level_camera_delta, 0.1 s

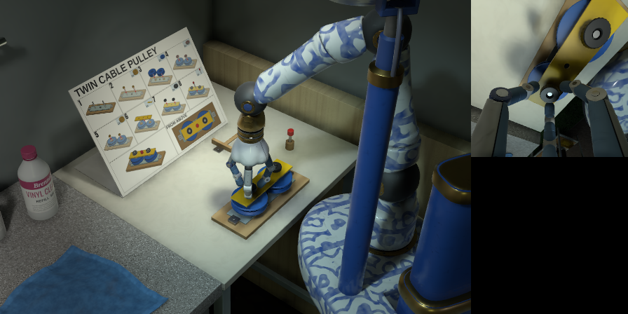R 34 1044 1183, 0 100 0, 81 0 -59, 39, tips 0 -27 147, 24 14 147, -23 14 147. Base. Camera 1130, 0 63 78, 100 0 0

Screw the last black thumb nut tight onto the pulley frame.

R500500500500500500493t500505500i497498500m504498500
